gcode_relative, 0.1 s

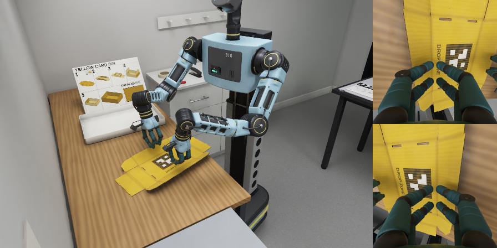R 504 -92 66, 1 27 -96, -4 -96 -27, 4, tips 19 -10 131, 19 10 131, -19 10 131, -19 -10 131. L 510 71 66, -1 -27 -96, -5 -96 27, 4, tips 19 10 131, 19 -10 131, -19 -10 131, -19 11 132. Base. Camera 1099 745 753, -60 -62 -50, -70 71 -4

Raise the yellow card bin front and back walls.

T1 G91 G1 X-0.5 Y-13.1 Z-0.9 A2.5 B-0.3 C0.1 S4.0
T2 G91 G1 X0.7 Y13.9 Z-1.0 A-2.4 B0.3 C-0.1 S3.7
